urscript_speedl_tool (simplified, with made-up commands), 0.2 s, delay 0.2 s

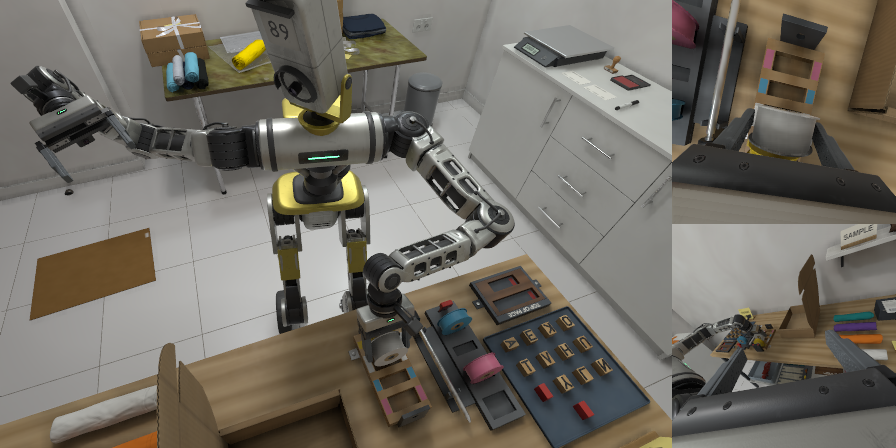R -435 426 531, 67 29 -68, -74 13 -66, 110. L 124 777 316, 12 93 -33, -94 0 -34, 79. Base. Camera 854, 1 75 66, 100 -1 0

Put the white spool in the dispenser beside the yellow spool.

right: speedl(in_tool([0.000, 0.000, 0.000, 0.00, 0.00, 0.00]), a=5)
right: rq_move(0)
left: speedl(in_tool([-0.007, 0.001, 0.008, 0.00, 0.00, 0.00]), a=5)
left: rq_move(81)
set_base([0.000, 0.000, 0.00])
